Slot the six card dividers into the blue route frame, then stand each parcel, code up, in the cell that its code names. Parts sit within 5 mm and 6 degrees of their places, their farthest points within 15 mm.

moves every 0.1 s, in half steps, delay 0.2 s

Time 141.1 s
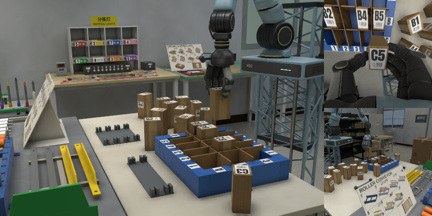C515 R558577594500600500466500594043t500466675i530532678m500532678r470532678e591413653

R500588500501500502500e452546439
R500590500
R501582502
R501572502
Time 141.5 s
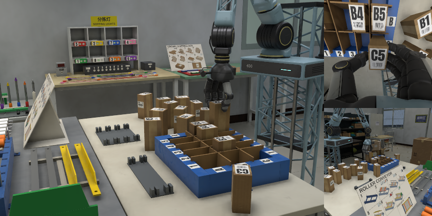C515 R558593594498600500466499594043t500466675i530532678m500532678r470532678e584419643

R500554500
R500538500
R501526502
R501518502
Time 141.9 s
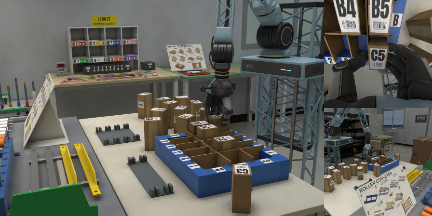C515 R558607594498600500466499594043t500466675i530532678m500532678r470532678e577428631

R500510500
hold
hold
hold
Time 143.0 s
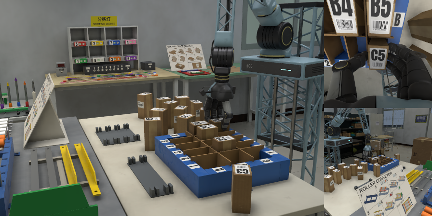C515 R558610594498600500466499594046t500464676i530533678m500533678r470533678e576431627

Rt500496500i500503500r500503500
hold
R501498502t500499500i500502500m500502500
R500486500r500501500
R500470500t500499500i500502500m500502500r500502500
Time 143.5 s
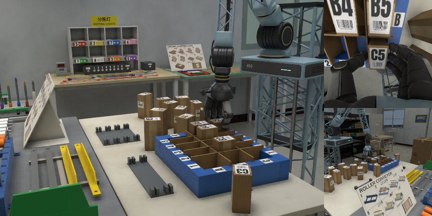C515 R558610594498600500466499594052t500461676i530536678m500536678r470536678e576431627

R498448501t500495500i500505500m500505500r500505500e513468549
R496432506t500492500i500508500m500508500r500508500e519458564
R486426525500504500500t500489500i500511500m500511500r500511500e521454577
R472430547499510498500t500489500i500511500m500511500r500511500
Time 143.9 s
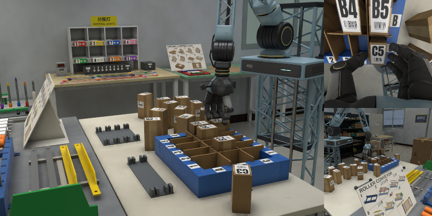C515 R558604594498600500466499594055t500460676i530538678m500538678r470538678e578427632

R453444575499518498500
R437456598499522498500
R430472611502526499500
R429482614502526499500e491490572
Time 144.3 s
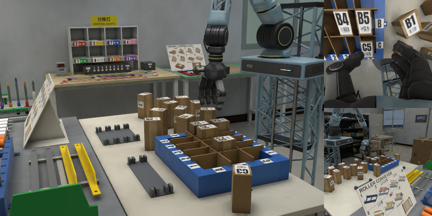C515 R551589606498600500475500597080t500448676i530551678m500551678r470551678e583418649

R429490614502526499500e486496570
R428492614500526500500e483500564
R429496614500526500500e482502558
R429500614500526500500
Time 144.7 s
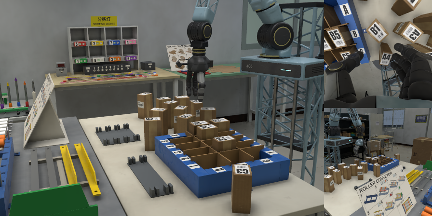C515 R536585629499600500493499600081t500447676i530551678m500551678r470551678e581416665

R428502614502526499500
R428500614502526499500
R428500614501526502500e478514554
R429500614501526502500e475516557
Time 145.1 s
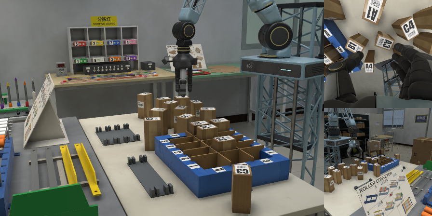C515 R521585653500600500511500599081t500447676i530551678m500551678r470551678e577417677

R430500615500526500500
R427500613500526500500
R429502614500526500500
R429502614503526501500e472526547
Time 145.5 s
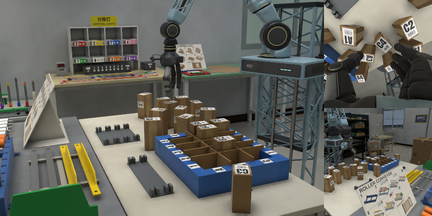C515 R507585676500600500530500595081t500447676i530551678m500551678r470551678e572420689

R429502614503526501500
R428502612501526502500
R429504609501524502500
R435506606500524500500e468538547
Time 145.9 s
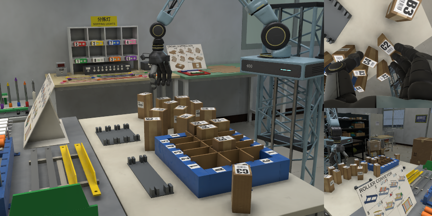C515 R494585697500600500545500589081t500447676i530551678m500551678r470551678e565426699

R443506591500522500500e470536544
R452508578501518502500e475532535
R464510558501514502500e480526523
R474514542501510502500e482524518
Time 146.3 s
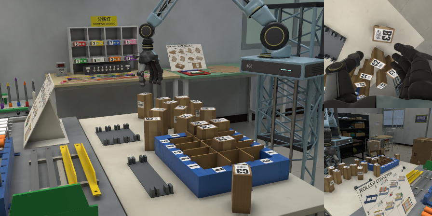C515 R479586720501600499561500579081t500447676i530551678m500551678r470551678e559433709

R484520526e483520511
R494526510e485518505
R498526501e487514502
R501522497e489512501
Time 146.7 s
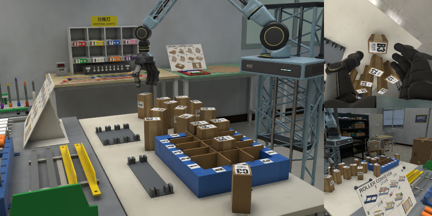C515 R474589728500600500566500575081t500447676i530551678m500551678r470551678e555439713

R502512499e494506501
Re498502501
R500498500
hold
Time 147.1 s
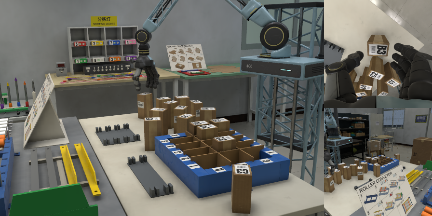C515 R474594728500600500565500576081t500447676i530551678m500551678r470551678e553441714

R500502500
R500512500500502500500
R501522502
R500536500
R500544500
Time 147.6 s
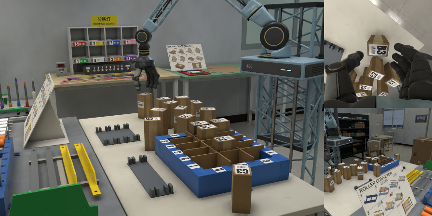C515 R474595728500600500566500575081t500447676i530551678m500551678r470551678e552442714

R502546499501500502500
R500542500t500502500i500498500m500498500r500498500
R502532499t500505500i500495500m500495500r500495500
R500522500i500491500m500491500r500491500
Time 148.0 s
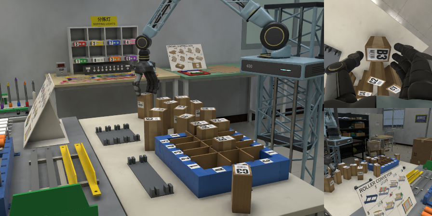C515 R474602728500600500566500575081t500447676i530551678m500551678r470551678e548446714

R500510500t500505500i500495500m500495500r500495500
Rt500505500i500495500m500495500r500495500
Rt500502500i500499500m500499500r500499500
Rt500505500i500498500m500497500r500498500
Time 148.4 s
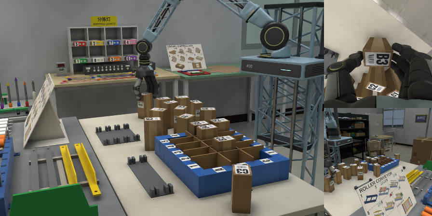C515 R474608729499600500566500575072t500450676i530545678m500545678r470545678e546449714

R500498500t500509499i500496499m500495499r500497499
R500486500t500510498i500495499r500496499e508492507
R501466497t500511498i500494499m500493499r500495499
R502432495500498500500i500494500
R505404488500496500500t500510499
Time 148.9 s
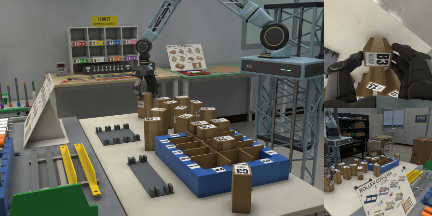C515 R474606728499600500566500575069t500453676i530544678m500545678r470543678e546448715

R510382475500490500500m500493499
R518374460499482498500e570428479
R527380437499472498500
R535396418499462498500
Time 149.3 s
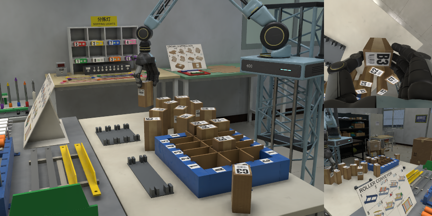C515 R475586725498600500562501578068t500453675i530544678m500545678r470543678e555438711

R542418396499454498500
R547438385499450498500e557452462
R552460376499446498500e548462467
R553476373499444498500e539470467
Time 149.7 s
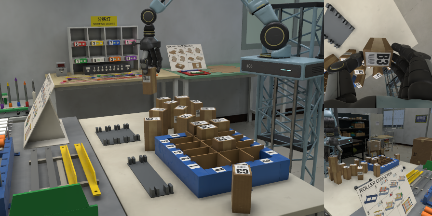C515 R483566707499600500538500592068t500453675i530544678m500545678r470542677e570424704

R554490370499444498500e530478465
R555496369499444498500e521482467
R555500369499442498500e517486467
R554500370499442498500e513490467
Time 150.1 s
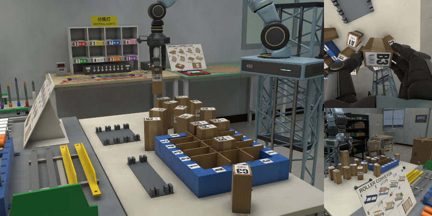C515 R494562681499600500500500600068t500453675i530544678m500545678r470542677e579417697

R554500370499444498500e509494469
R554500370499444498500e504496469
R554500370499442498500e500498469
R555500369499442498500e496500466
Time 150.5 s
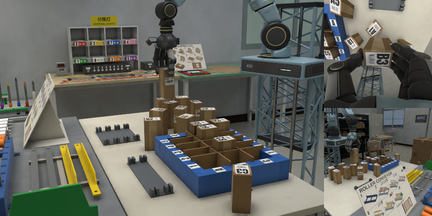C515 R505562654500600501460499591068t500453675i530544678m500545678r470542677e582414689

R554500370499444498500e492502466
R555500372499444498500e487506464
R555500372499444498500e484510463
R554500370497444499500e480512461
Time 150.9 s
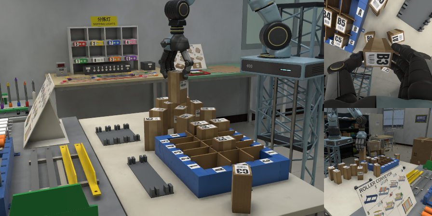C515 R517562627500600501426499567068t500453675i530544678m500545678r470542677e582414682

R554500370497444499500e474516457
R554500370499444498500e470520453
R555502369500442500500e468526449
R555502372500444500500e466530445
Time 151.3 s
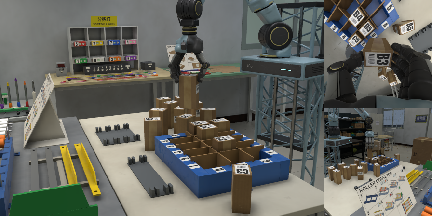C515 R526562604500600501407500537068t500453675i530544678m500545678r470542677e578416673

R553504377500446500500e465532444
R548504386497450499500
R542506401497456499500
R534506416498464501500
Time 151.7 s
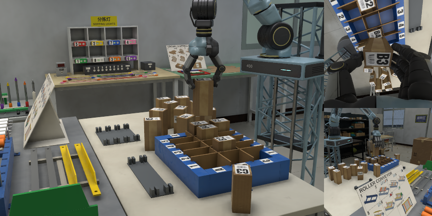C515 R539563574500600502400500493068t500453675i530544678m500545678r470542677e571422661

R526510436500472500500
R521512452500480500500e479524470
R512520474497488499500e482520482
R506526490e487516487
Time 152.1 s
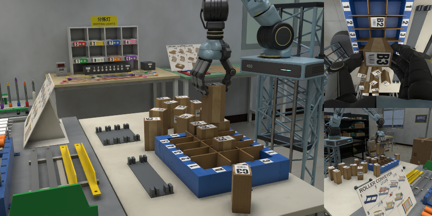C515 R546565558500600502405500469068t500453675i530544678m500545678r470542677e566428651

R502528499e490512489
R500522500500500500500e491510491
R500514500e496506496
R500504500e499502498
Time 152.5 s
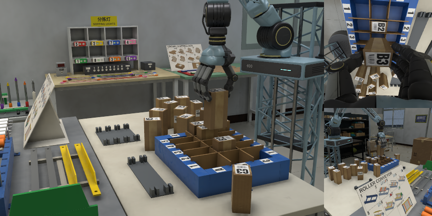C515 R547569556500600501406500465068t500453675i530544678m500545678r470542677e563432647

Re501500502
Ri500493498r500496500
R501502502
R501512502498500501500
